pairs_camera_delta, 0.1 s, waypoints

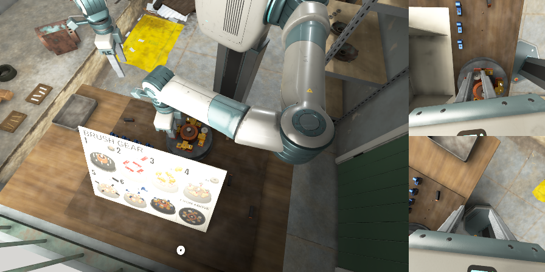R -338 -285 781, -3 43 90, -9 -90 42, 72. L -117 -19 708, -3 43 90, 13 -89 43, 23. Base. Camera 746, 3 -43 -90

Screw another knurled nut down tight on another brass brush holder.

R: position x=+0 y=+0 z=+0 rotation rx=-0.1 ry=+0.0 rz=+0.0 | L: position x=+0 y=-1 z=-2 rotation rx=+0.2 ry=-5.3 rz=-10.2 grip=+10 | base forward=+0 left=+0 turn_left=+0.0
